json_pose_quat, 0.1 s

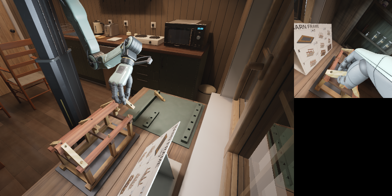R 411 -418 206, -3 -12 -99, -46 -88 12, 12, tips 19 38 148, 31 68 151, 8 70 149, -14 46 70. Base. Camera 533 -960 594, -1 82 -57, 100 1 -2
{"arm": {"position": [0.411, -0.418, 0.206], "rotation": [0.063, 0.969, -0.239, 0.000], "gripper": 0.012, "thumb": [0.019, 0.038, 0.148], "index": [0.031, 0.068, 0.151], "middle": [0.008, 0.070, 0.149], "ring": [-0.014, 0.046, 0.070]}, "base": [0.000, 0.000, 0.000]}

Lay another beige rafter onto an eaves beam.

{"arm": {"position": [0.386, -0.461, 0.217], "rotation": [0.065, 0.963, -0.260, 0.003], "gripper": 0.000, "thumb": [0.022, 0.061, 0.140], "index": [0.029, 0.056, 0.145], "middle": [0.007, 0.060, 0.145]}}
